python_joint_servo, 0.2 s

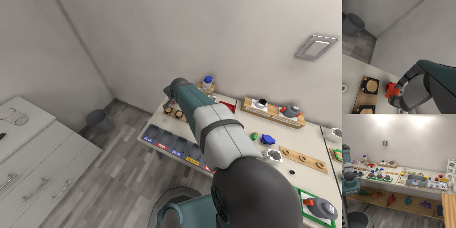R joints -89 33 80 27 -24, 73 679 130, 25 8 -97, -31 95 0, 7, tips 15 29 124, 16 59 125, 7 43 71. Torso joints 492. Base. Head 76 55. Camera -43 243 633, 14 56 -82, 97 -24 0
arm.servo_j([-1.551, 0.579, 1.394, 0.475, -0.420])
arm.gripper.move(0.007)
arm.move_thumb(0.015, 0.029, 0.124)
arm.move_index(0.016, 0.059, 0.125)
arm.move_middle(0.007, 0.043, 0.071)
torso.move(0.492)
base.move(0.000, 0.000, 0.000)
head.move(1.328, 0.959)

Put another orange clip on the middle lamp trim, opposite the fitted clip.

arm.servo_j([-1.516, 0.423, 1.639, 0.395, -0.413])
arm.gripper.move(0.003)
arm.move_thumb(0.015, 0.032, 0.124)
arm.move_index(0.016, 0.057, 0.125)
